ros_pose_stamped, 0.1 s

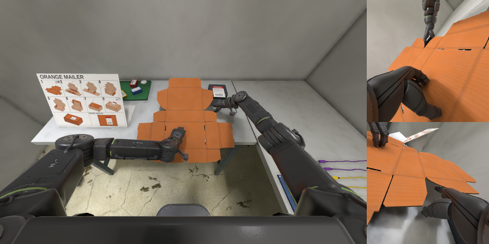R 663 -190 875, 10 16 -98, 50 84 19, 64, tips 20 48 98, 22 120 82, 4 129 85, -15 121 82, -33 105 70. L 472 14 869, 32 0 -95, -88 38 -30, 60, tips 12 -3 105, 18 -76 106, 3 -76 105, -11 -76 102, -23 -77 91. Base. Head 0 52. Camera 126 -1 1451, 62 0 -78, 0 -100 0
right_pose: {position: {x: 0.6634, y: -0.1895, z: 0.8747}, orientation: {x: 0.266, y: 0.959, z: 0.093, w: 0.029}}
right_gripper: {position: 0.0643}
right_thumb: {thumb_x: 0.0201, thumb_y: 0.0478, thumb_z: 0.0978}
right_index: {index_x: 0.0218, index_y: 0.1203, index_z: 0.0820}
right_middle: {middle_x: 0.0036, middle_y: 0.1290, middle_z: 0.0854}
right_ring: {ring_x: -0.0147, ring_y: 0.1213, ring_z: 0.0818}
right_little: {little_x: -0.0327, little_y: 0.1045, little_z: 0.0703}
left_pose: {position: {x: 0.4718, y: 0.0139, z: 0.8688}, orientation: {x: -0.551, y: 0.819, z: -0.090, w: 0.135}}
left_gripper: {position: 0.0603}
left_thumb: {thumb_x: 0.0119, thumb_y: -0.0029, thumb_z: 0.1046}
left_index: {index_x: 0.0176, index_y: -0.0760, index_z: 0.1055}
left_middle: {middle_x: 0.0028, middle_y: -0.0756, middle_z: 0.1049}
left_ring: {ring_x: -0.0106, ring_y: -0.0762, ring_z: 0.1021}
left_little: {little_x: -0.0230, little_y: -0.0773, little_z: 0.0909}
base: {forward: 0.0000, left: 0.0000, turn_left: 0.000}
head: {pan: -0.001, tilt: 0.900}

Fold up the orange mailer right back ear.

right_pose: {position: {x: 0.6570, y: -0.1676, z: 0.8782}, orientation: {x: 0.229, y: 0.966, z: 0.115, w: 0.030}}
right_gripper: {position: 0.0663}
right_thumb: {thumb_x: 0.0201, thumb_y: 0.0481, thumb_z: 0.0972}
right_index: {index_x: 0.0243, index_y: 0.1255, index_z: 0.0748}
right_middle: {middle_x: 0.0034, middle_y: 0.1288, middle_z: 0.0861}
right_ring: {ring_x: -0.0148, ring_y: 0.1214, ring_z: 0.0816}
right_little: {little_x: -0.0325, little_y: 0.1043, little_z: 0.0704}
left_pose: {position: {x: 0.4756, y: 0.0151, z: 0.8577}, orientation: {x: -0.556, y: 0.826, z: -0.053, w: 0.081}}
left_gripper: {position: 0.0599}
left_thumb: {thumb_x: 0.0147, thumb_y: -0.0047, thumb_z: 0.1046}
left_index: {index_x: 0.0177, index_y: -0.0755, index_z: 0.1055}
left_middle: {middle_x: 0.0043, middle_y: -0.0776, middle_z: 0.1060}
left_ring: {ring_x: -0.0107, ring_y: -0.0767, ring_z: 0.1021}
left_little: {little_x: -0.0232, little_y: -0.0776, little_z: 0.0904}
base: {forward: 0.0000, left: -0.0001, turn_left: 0.000}
